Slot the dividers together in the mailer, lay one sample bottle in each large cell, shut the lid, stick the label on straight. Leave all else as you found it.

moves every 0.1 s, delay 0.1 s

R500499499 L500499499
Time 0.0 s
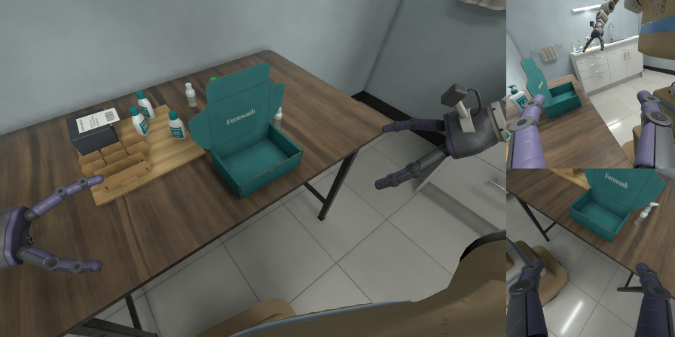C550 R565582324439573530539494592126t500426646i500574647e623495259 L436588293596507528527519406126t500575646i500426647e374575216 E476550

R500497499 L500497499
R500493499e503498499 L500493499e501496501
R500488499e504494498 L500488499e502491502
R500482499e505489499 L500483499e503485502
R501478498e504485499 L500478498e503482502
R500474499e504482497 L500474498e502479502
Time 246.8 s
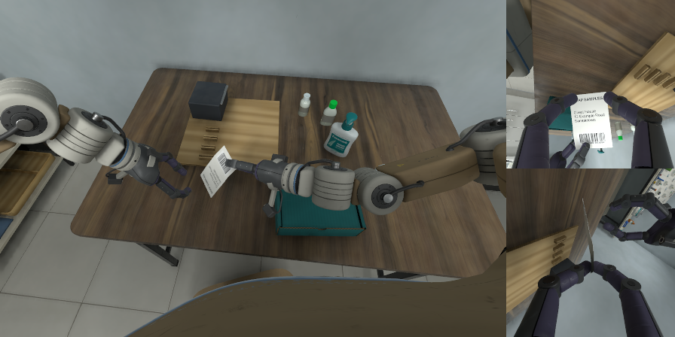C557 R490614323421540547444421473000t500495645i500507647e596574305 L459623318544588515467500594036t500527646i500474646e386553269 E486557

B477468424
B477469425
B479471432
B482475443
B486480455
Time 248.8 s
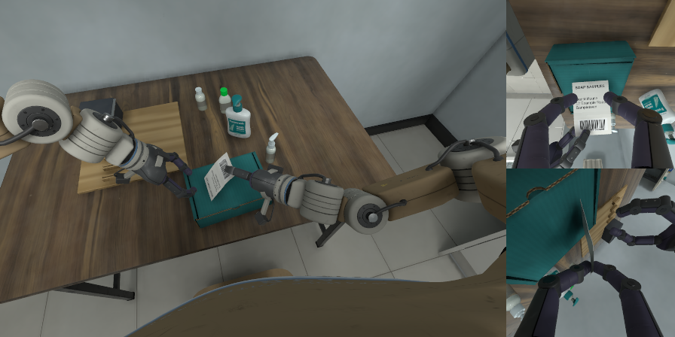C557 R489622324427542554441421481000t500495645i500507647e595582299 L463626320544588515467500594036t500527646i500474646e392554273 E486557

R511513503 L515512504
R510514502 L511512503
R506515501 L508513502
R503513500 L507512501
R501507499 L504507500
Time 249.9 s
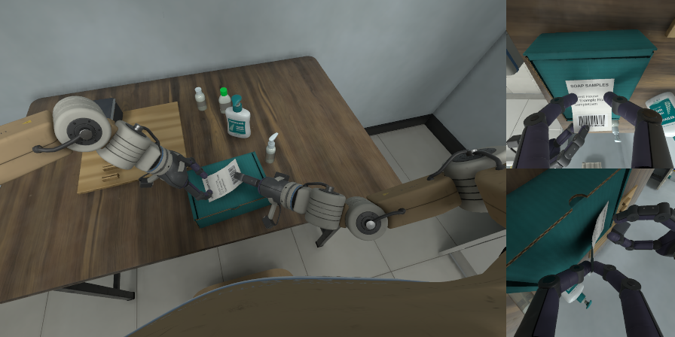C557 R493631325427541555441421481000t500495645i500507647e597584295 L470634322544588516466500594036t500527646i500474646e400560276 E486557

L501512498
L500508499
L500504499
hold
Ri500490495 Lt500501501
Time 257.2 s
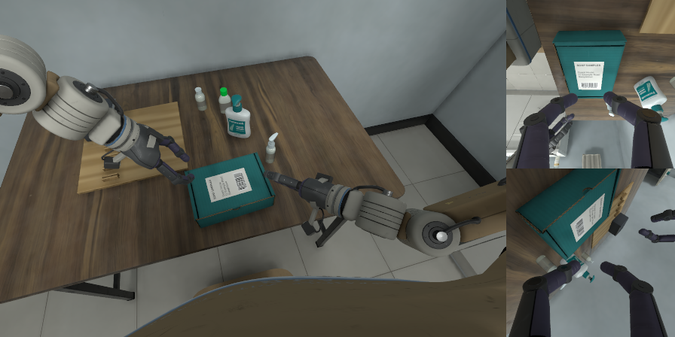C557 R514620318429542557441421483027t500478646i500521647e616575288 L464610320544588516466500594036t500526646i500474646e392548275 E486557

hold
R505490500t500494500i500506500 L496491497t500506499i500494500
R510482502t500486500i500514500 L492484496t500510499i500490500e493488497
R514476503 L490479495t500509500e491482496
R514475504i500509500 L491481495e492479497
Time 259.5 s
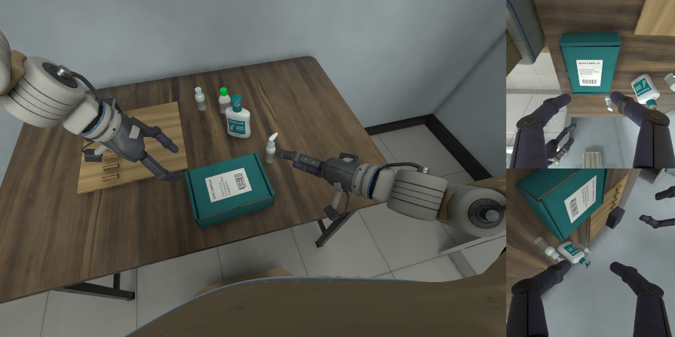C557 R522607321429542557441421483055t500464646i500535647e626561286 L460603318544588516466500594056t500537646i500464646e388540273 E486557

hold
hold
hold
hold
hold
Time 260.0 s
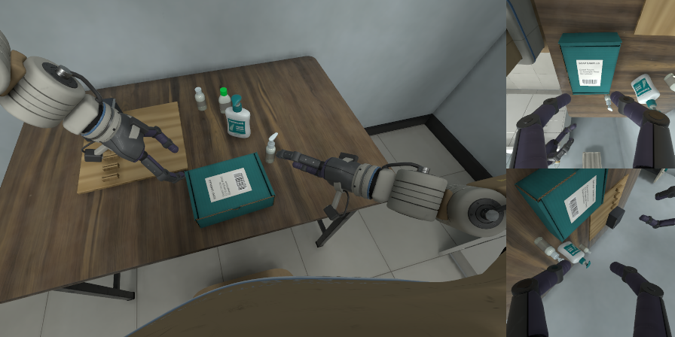C557 R522607321429542557441421483055t500464646i500535647e626561286 L460603318544588516466500594056t500537646i500464646e388540273 E486557

done
